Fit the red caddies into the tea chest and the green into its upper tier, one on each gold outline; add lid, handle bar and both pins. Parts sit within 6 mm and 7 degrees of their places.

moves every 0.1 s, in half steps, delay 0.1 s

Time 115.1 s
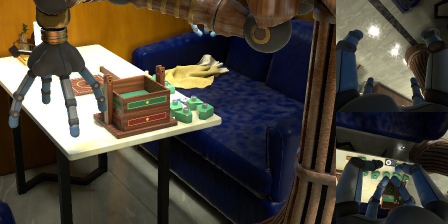C523 R544654820500600501493501400034t500453679i525500679m500507661r475500679e647564832 L435638566500600499454501589195t500610679i610500679m500390679r390500679e467579664

Rm500490490 B500500467
Rm500490490 B500500478
Rm500491489 B500500490
Rm500492489
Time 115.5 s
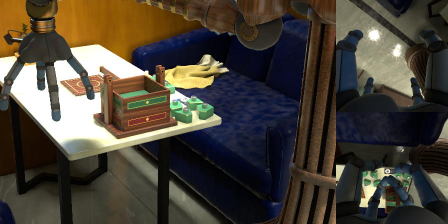C523 R561654826499600501483501402021t500453679i525500679m500494649r475500679e664564828 L425638586500600499464501593195t500610679i610500679m500390679r390500679e468579680

Rm500492489
Rm500493488
Rm500493488
Rm500494488
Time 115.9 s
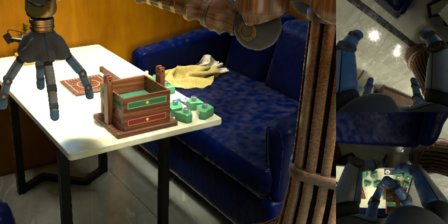C523 R562654826500600501482501402011t500453679i525500679m500484635r475500679e665564827 L425638586500600499464501593195t500610679i610500679m500390679r390500679e468579680

Rm500495488
Rm500495488
Rm500496489
hold
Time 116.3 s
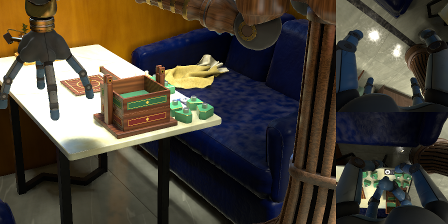C523 R562654826500600501482501402004t500453679i525500679m500477620r475500679e665564827 L425638586500600499464501593195t500610679i610500679m500390679r390500679e468579680

Rt500507500
Rt500507504
Rt500511501
Rt500512501
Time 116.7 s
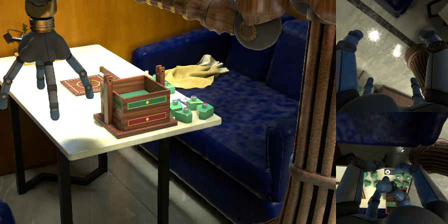C523 R562654826500600501482501402000t500458680i525500679m500474613r475500679e665564827 L425638586500600499464501593195t500610679i610500679m500390679r390500679e468579680

Rt500513499
Rt500513499
Rt500515496
Rt500517495
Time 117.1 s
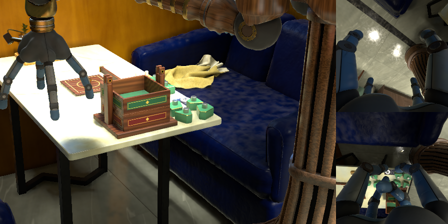C523 R562654826500600501482501402000t500474680i525500679m500474613r475500679e665564827 L425638586500600499464501593195t500610679i610500679m500390679r390500679e468579680

Rt500517493
Rt500517493
Rt500516491
Rt500515491
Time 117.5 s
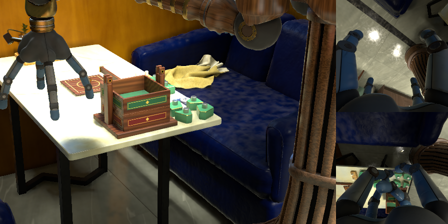C523 R562654826500600501482501402000t500498671i525500679m500474613r475500679e665564827 L425638586500600499464501593195t500610679i610500679m500390679r390500679e468579680

hold
Rt500505497
R497498496500502500500
R488498496497508501500t500504495
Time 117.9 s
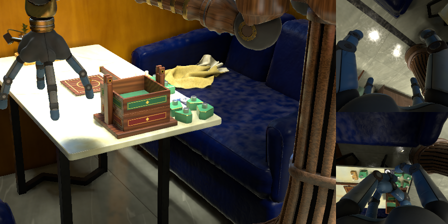C523 R561654826500600501482501402000t500508665i525500679m500475613r475500679e664564828 L425638586500600499464501593195t500610679i610500679m500390679r390500679e468579680

R466498492493520501500t500503496
R441498489489534504500t500503496
R418500486486548506500t500503496e431510526
R402502485485558508500e427512526
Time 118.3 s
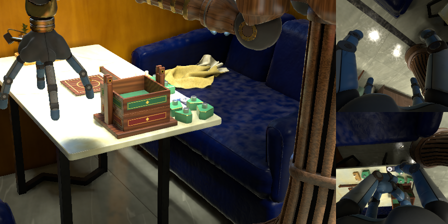C523 R554654825498600496467495406000t500510662i525500679m500475613r475500679e658566831 L425638586500600499464501593195t500610679i610500679m500390679r390500679e468579680

R397518483483562512500e429526525
R399538479484564514500e437540524
R399564479488564516500t500501500e441552524
R398588481488562519500t500500501e437560523
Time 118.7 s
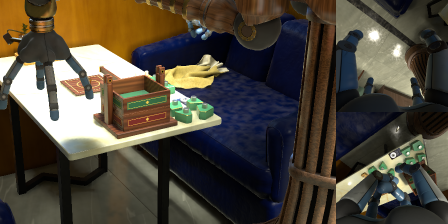C523 R530659821487598487429481432000t500512659i525500679m500475613r475500679e643570836 L425638586500600499464501593195t500610679i610500679m500390679r390500679e468579680

R402598478492560521500t500501500
R408594479495558520500t500503496
R415588478497554521500t500503496
R419584478499550520500t500503496
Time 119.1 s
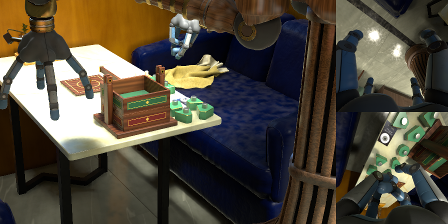C523 R505682817467594491409466478000t500512659i525500679m500475613r475500679e625587841 L425638586500600499464501593195t500610679i610500679m500390679r390500679e468579680

R421582479501548521500t500502497
R425578481502548519500e436596498
R432570480503544517500e437598491
R453548486505530513500e456580489
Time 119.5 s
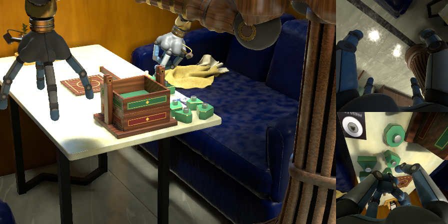C523 R487701814455589505412454512000t500513656i525500679m500475613r475500679e611606841 L425638586500600499464501593195t500610679i610500679m500390679r390500679e468579680

R478524491504516506500t500501500
R493506496503506504500
hold
Rt500501501
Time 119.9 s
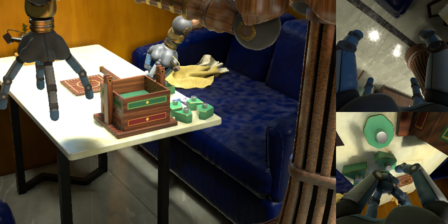C523 R481706813452587511415451521000t500513657i525500679m500475613r475500679e608612840 L425638586500600499464501593195t500610679i610500679m500390679r390500679e468579680

Rt500500501
Rt500500501
Rt500500501
hold
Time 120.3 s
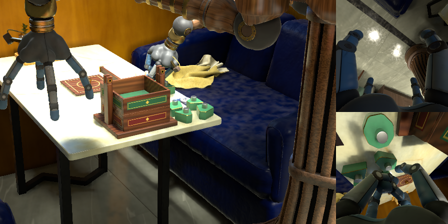C523 R481706813452587512416450520000t500511660i525500679m500475613r475500679e609613840 L425638586500600499464501593195t500610679i610500679m500390679r390500679e468579680

R502498501t500503496
Rt500503496
Rt500503496
Rt500502497
hold
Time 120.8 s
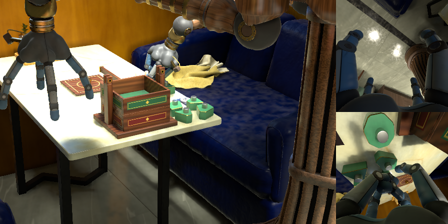C523 R481706813452587512416450520000t500513656i525500679m500475613r475500679e609613840 L425638586500600499464501593195t500610679i610500679m500390679r390500679e468579680

R503500499
R503506499
R502516496t500501500
R502528496
R501530498t500501501
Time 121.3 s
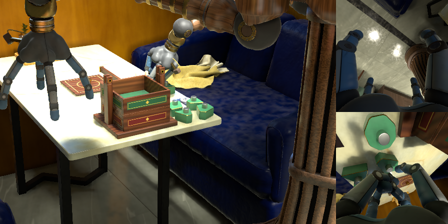C523 R482710813452587512416450520000t500513657i525500679m500475613r475500679e609616839 L425638586500600499464501593195t500610679i610500679m500390679r390500679e468579680

R501522498
R503512499t500500501
Rt500500501
Rt500500502
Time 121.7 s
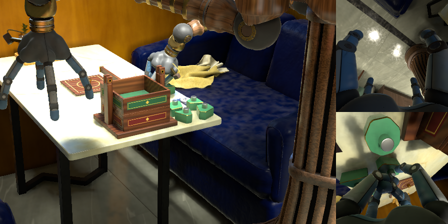C523 R482713813452587512416450520000t500513658i525500679m500475613r475500679e609618839 L425638586500600499464501593195t500610679i610500679m500390679r390500679e468579680

Rt500501500
R501498498t500503496
Rt500503497i493500500r507500500
Rt500503496i490500497r509500498
Ri489500496r510500497
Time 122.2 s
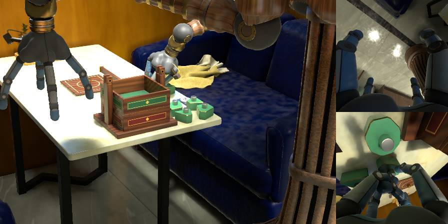C523 R482713813452587512416450520000t500512659i522500679m500476613r478500679e609618839 L425638586500600499464501593195t500610679i610500679m500390679r390500679e468579680

Ri488500494r512500495
Ri487500493r513500494
Rr512500494
hold
Rt500501500
hold
Rt500500501
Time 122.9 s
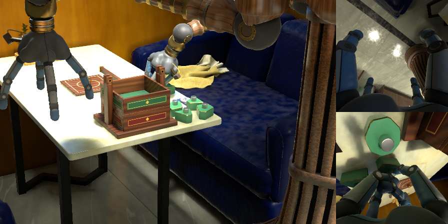C523 R482713813452587512416450520000t500513658i518500678m500475613r481500678e609618839 L425638586500600499464501593195t500610679i610500679m500390679r390500679e468579680

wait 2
R501492498
R501480498
R503454499e497468505
R501428498e496450507
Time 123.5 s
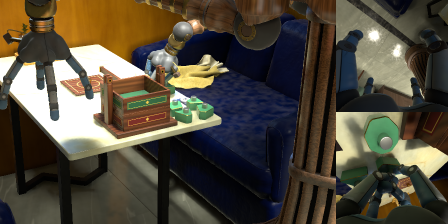C523 R482709813452587512416450520000t500511660i518500678m500475613r481500678e609615840 L425638586500600499464501593195t500610679i610500679m500390679r390500679e468579680

R497406492e496438507
R494394481e487430505
R482388455e465434498
R468392429e445442493 Le501502503
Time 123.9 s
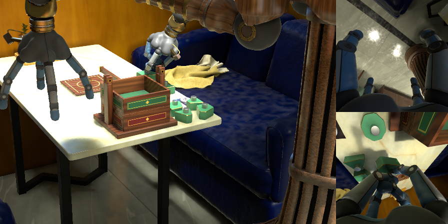C523 R481689810451587512416450520000t500512659i518499678m500475613r481500678e609604841 L425638586500600499464501593195t500610679i610500679m500390679r390500679e468579680

R457408407e420454485
R451432391e402466476
R449460386e394488470
R449482386e394502466
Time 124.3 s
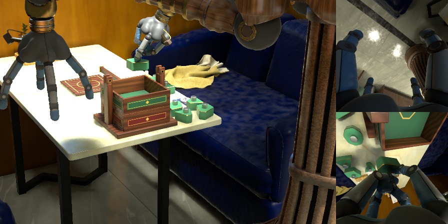C523 R469671786452587512416450520000t500512659i518499678m500475613r481500678e588593836 L425638586500600499464501593195t500610679i610500679m500390679r390500679e468579680

R450490388e393504458
R454498390e393512449
R459502402e407514449
R467506419e426512456
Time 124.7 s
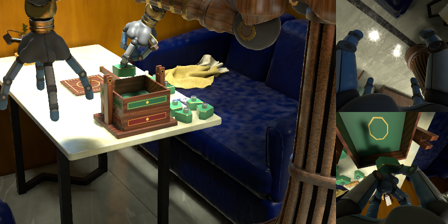C523 R459671764452587512416450520000t500512659i518500678m500475613r481500678e570593829 L425638586500600499464501593195t500610679i610500679m500390679r390500679e468579680

R478514449e451516469
R492518476
R501512494
R502500501
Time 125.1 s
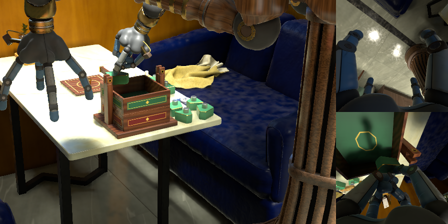C523 R454674754452587512416450520000t500511660i518499678m500475613r481500678e558596822 L425638586500600500464500593195t500610679i610500679m500390679r390500679e468579680

hold
hold
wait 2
R504498502
hold
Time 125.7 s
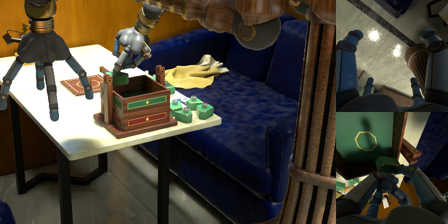C523 R454674754452587512416450520000t500512659i518499678m500475613r481500678e558596822 L425638586500600500464500593195t500610679i610500679m500390679r390500679e468579680

hold
hold
R502502501500502500500
R502508501
R502522501500502500500
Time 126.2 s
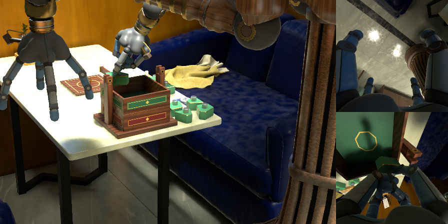C523 R454675755452587512416450521000t500512659i518499678m500475613r481500678e558597822 L425638586500600500464500593195t500610679i610500679m500390679r390500679e468579680

R502536501
R503544499e494528495
R503546499e496528496
R500542500e496526496
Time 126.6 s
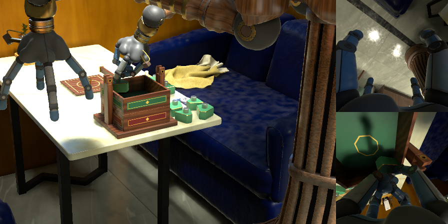C523 R454684755452587513416451522000t500511660i518499678m500475613r481500678e558601821 L425638586500600500464500593195t500610679i610500679m500390679r390500679e468579680

R496534500
R495524502
R497514501
R500504500
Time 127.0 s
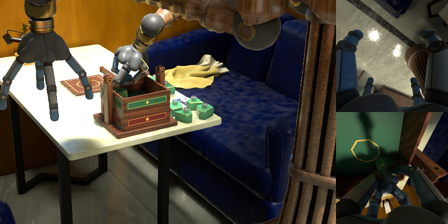C523 R453691755452587512416450522000t500512659i518499678m500475613r481500678e557607820 L425638586500600500464500593195t500610679i610500679m500390679r390500679e468579680

hold
hold
Ri507500500r493500500
hold
Rt500501500
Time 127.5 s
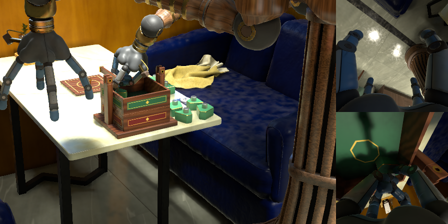C523 R453691755452587512416450522000t500512659i520499677m500475613r479500678e557607820 L425638586500600500464500593195t500610679i610500679m500390679r390500679e468579680

R502500501i506500500r496500500
Rt500500501i502500500r499500500
Rt500501500i500500501r500500501
R503498499t500503496i498501502r501500502
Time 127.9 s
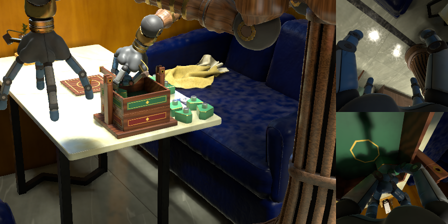C523 R453692755452587512416450522000t500511661i526499677m500475613r475500678e557607820 L425638586500600500464500593195t500610679i610500679m500390679r390500679e468579680

Rt500503496i496501501r503500501
Rt500503496i499501500r501500500
Rt500502497r501500499
Ri502500500
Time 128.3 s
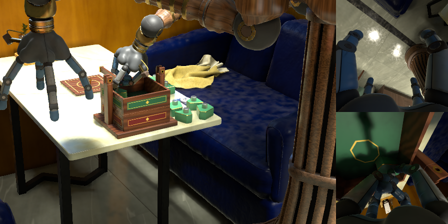C523 R453691755452587512416450522000t500513658i524500679m500475613r476500679e557607820 L425638586500600500464500593195t500610679i610500679m500390679r390500679e468579680

Rt500502498r499500500
R502496501
R502490501
R503480504t500501500
R505460516500502500500e509474509
R510444534499504497500t500500501e519460516
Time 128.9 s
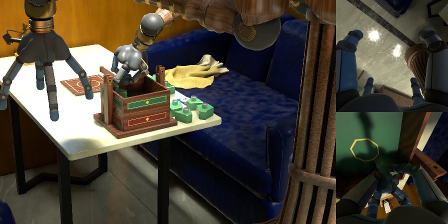C523 R453689755452587512416450522000t500513657i525500679m500475613r476500679e557606821 L425638586500600500464500593195t500610679i610500679m500390679r390500679e468579680

R515450561498508495500t500500501e531464522 Le501504503
R518464589497512492500t500500502e541474529
R523482607496512489500e552484530 Le501502503
R523494616496514489500e552492530
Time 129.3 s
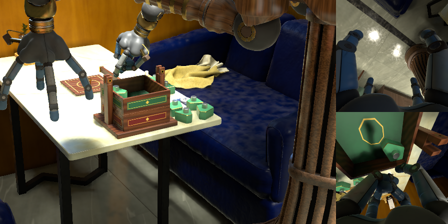C523 R456679772457589514416455528000t500512660i525500679m500475613r476500679e568597828 L425638586500600500464500593195t500610679i610500679m500390679r390500679e468578680

R522500618496514489500t500503496e548496526 Le499508502
R523504616496514489500t500503496e543500521
R524522614496516489500t500503496e539512520
R524542614495516491500t500502497e533520514
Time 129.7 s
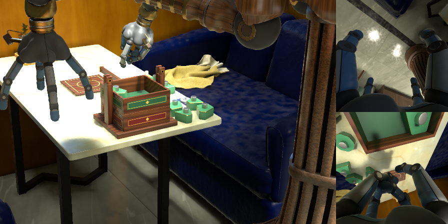C523 R461680798466593515416463539000t500512659i525500679m500476613r476500679e579597833 L425638586500600500464501593195t500610679i610500679m500390679r390500679e467579680

R523568616495514491500e522538509
R522582614495514491500e513548504
R521586597495512491500e511550501
R516570580498510495500
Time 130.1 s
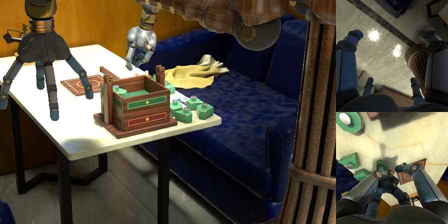C523 R467697824475596514418471550000t500513657i525500679m500475613r476500679e584606835 L425638586500600500464500593195t500610679i610500679m500390679r390500679e468579680

R512544548499506497500t500501500
R507522521501504498500
Rt500501501
Rt500500501
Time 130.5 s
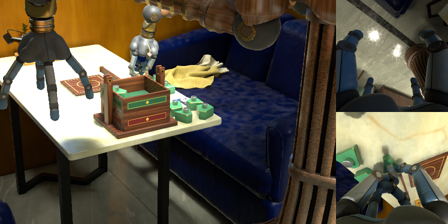C523 R469706833478597514420474554000t500513657i525500679m500475613r476500679e585610835 L425638586500600499464501593195t500610679i610500679m500390679r390500679e468579680

Rt500500501
Rt500500502
Rt500501500
Rt500503496
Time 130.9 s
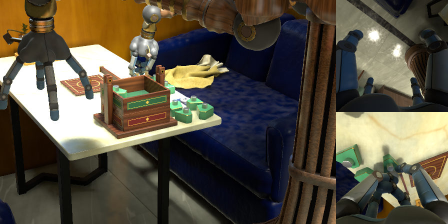C523 R469706833478597514420474554000t500511661i525500679m500475613r476500679e585610835 L425638586500600499464501593195t500610679i610500679m500390679r390500679e468579680

R501498498t500503496
R499498497t500503496
Rt500502497
hold
hold
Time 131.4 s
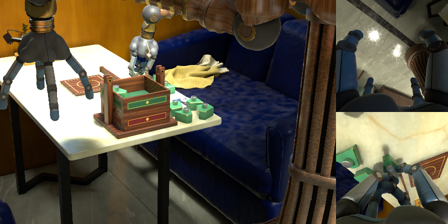C523 R468706833478597515420474553000t500513657i525500679m500475613r476500679e584610835 L425638586500600499464501593195t500610679i610500679m500390679r390500679e468579680

R503504499
R503510499
R503524499t500501500
R501532498
R502528496t500501501e492516494
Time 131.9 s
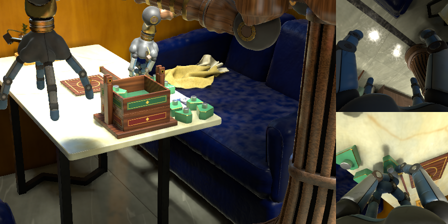C523 R469710833478597514420474554000t500513657i525500679m500475613r476500679e584614834 L425638586500600499464501593195t500610679i610500679m500390679r390500679e468579680

R503514499t500500501
R503504499t500500502
hold
hold
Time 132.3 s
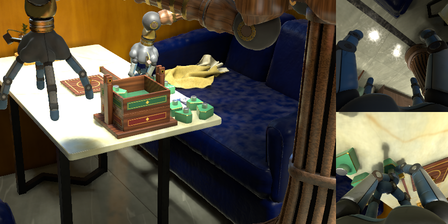C523 R469713833478597515420474553000t500512660i525500679m500475613r476500679e584614834 L425638586500600499464501593195t500610679i610500679m500390679r390500679e468579680

Rt500503496
Ri493500500r507500500
Ri491500497r510500497
Rt500502497i490500496r511500496
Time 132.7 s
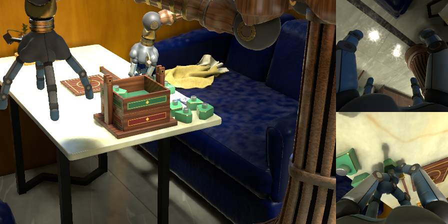C523 R469713833478597515420474553000t500512658i522500679m500476613r478500679e584614834 L425638586500600499464501593195t500610679i610500679m500390679r390500679e468579680

Ri488500495r513500494
Ri488499494r514500492
hold
hold
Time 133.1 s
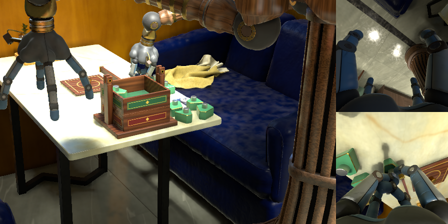C523 R469713833478597515420474553000t500513657i519500678m500475613r482500678e584614834 L425638586500600499464501593195t500610679i610500679m500390679r390500679e468579680

Rt500501500r512500493
Rt500501501i488500494
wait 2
R502490492500496500500
R501480480500490500500
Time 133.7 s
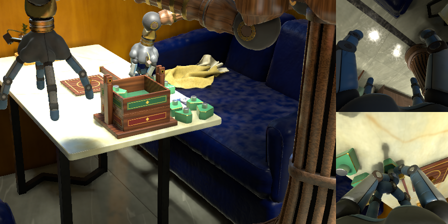C523 R469713833478597515420474553000t500513658i519500678m500475613r482500678e584614834 L425638586500600499464501593195t500610679i610500679m500390679r390500679e468579680

R496456454500476500500
R494430426500462500500e490462502
R492406403500452500500e488448501
R490394386498444499500e484446496
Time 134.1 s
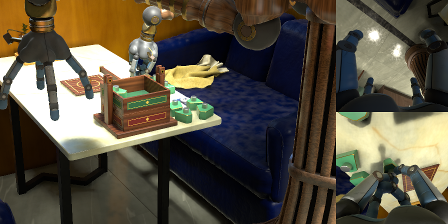C523 R467702820475596510410474534000t500512659i519500678m500476613r483500678e584605835 L425638586500600499464501593195t500610679i610500679m500390679r390500679e468579680

R488388380498440499500e472444493
R489394378498438499500e466452488 Le500510500
R489410378498438499500e461466483
R486426379498438499500e449478477
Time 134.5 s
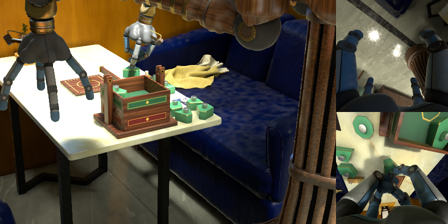C523 R465681797474596499404474496000t500512659i519500678m500476613r483499678e581596834 L425638586500600500464501593195t500610679i610500679m500390679r390500679e468580680

R489456378499438497500e443496472
R487480378498440499500e437506469 Le500502500
R488494380498440499500e435518465
R488494385499440502500e431514459
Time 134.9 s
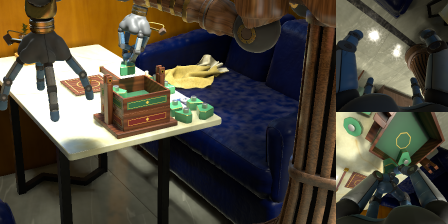C523 R462671769478597487416474452000t500513658i519500679m500475613r483499678e569593828 L425638586500600499464501593195t500610679i610500679m500390679r390500679e468580680

R492506395498448499500e435522459
R491508415498458499500e446524464
R495512446499472502500e463520475
R502520474499488502500e481520488
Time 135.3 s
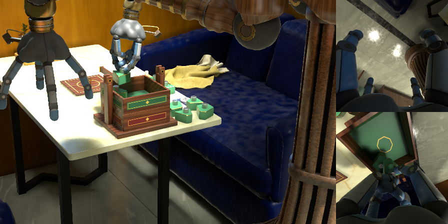C523 R459671745486597479444474421000t500513659i519500679m500475613r483499678e554596819 L425638586500600500464501593195t500610679i610500679m500390679r390500679e467578680

R502510492499496502500
R503500499
hold
hold
